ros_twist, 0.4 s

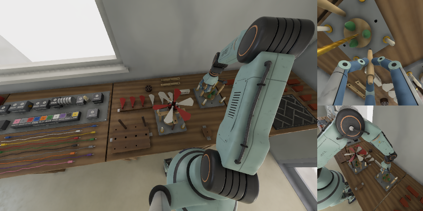R 499 -223 126, 0 0 -100, -42 91 0, 9, tips 0 -12 145, 11 6 145, -11 6 145. Base. Camera 35 200 754, 51 -7 -86, -15 -99 0

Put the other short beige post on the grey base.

twist: {linear: {x: 0.000, y: 0.002, z: -0.012}, angular: {x: 0.06, y: -0.01, z: 0.00}}
gripper: {position: 0.024}
thumb: {thumb_x: 0.000, thumb_y: 0.000, thumb_z: 0.000}
index: {index_x: 0.000, index_y: 0.000, index_z: 0.000}
middle: {middle_x: 0.000, middle_y: 0.000, middle_z: 0.000}
cmd_vel: {linear: {x: 0.000, y: 0.000}, angular: {z: 0.000}}
